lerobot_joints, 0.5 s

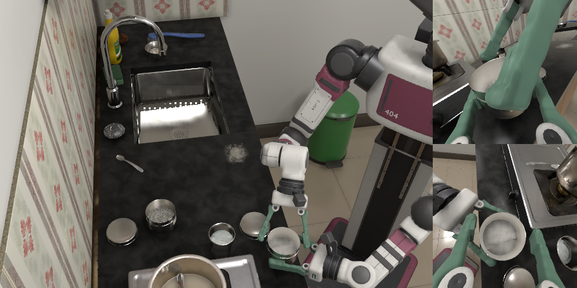R joints 17 16 112 -152 84 -10, 501 -132 120, 64 29 -71, 42 -91 0, 100. L joints 38 -10 27 -91 63 -116, 499 -134 73, 12 -98 -15, -99 -12 0, 86. Torso joints 779. Camera 1168 132 1154, -58 -41 -70, -58 81 0
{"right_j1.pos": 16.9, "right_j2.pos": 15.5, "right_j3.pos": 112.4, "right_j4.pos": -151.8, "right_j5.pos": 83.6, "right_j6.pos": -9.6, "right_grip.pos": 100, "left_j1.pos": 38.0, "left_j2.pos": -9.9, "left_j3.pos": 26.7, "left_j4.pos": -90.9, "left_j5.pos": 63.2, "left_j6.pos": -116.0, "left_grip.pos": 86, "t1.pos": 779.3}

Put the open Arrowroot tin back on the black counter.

{"right_j1.pos": 15.5, "right_j2.pos": 14.6, "right_j3.pos": 111.4, "right_j4.pos": -152.8, "right_j5.pos": 81.6, "right_j6.pos": -10.6, "right_grip.pos": 75, "left_j1.pos": 37.9, "left_j2.pos": -9.9, "left_j3.pos": 27.0, "left_j4.pos": -91.0, "left_j5.pos": 63.3, "left_j6.pos": -115.9, "left_grip.pos": 74, "t1.pos": 779.3}
